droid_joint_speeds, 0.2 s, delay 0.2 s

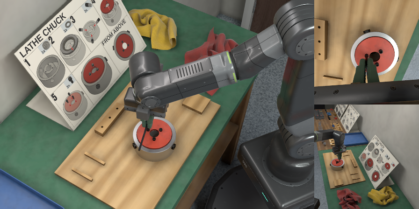R joints 15 21 86 0 73 -67, 469 -178 110, 0 0 -100, -79 61 0, 4. Torso joints 347. Camera 715 489 1147, -23 -55 -80, -92 39 -1

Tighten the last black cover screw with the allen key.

[0.00, 0.00, 0.00, -0.01, 0.00, 1.97, 1.00, 0.000]
